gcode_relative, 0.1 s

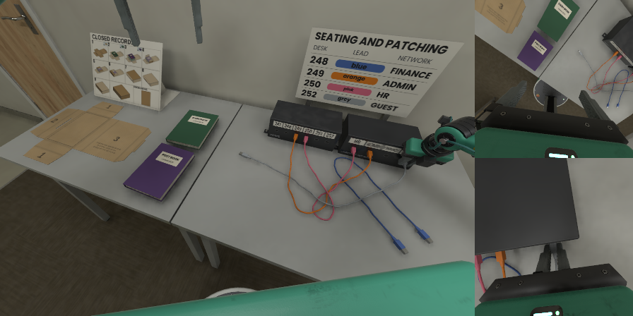R 506 -655 51, 32 -16 -93, -46 -89 0, 13. L 574 69 453, 0 0 -100, 0 -100 0, 110. Base. Camera 132 -12 583, 66 -8 -75, -12 -99 0

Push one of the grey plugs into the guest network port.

T1 G91 G1 X0.0 Y0.0 Z0.0 A0.0 B0.0 C0.0 S26.8
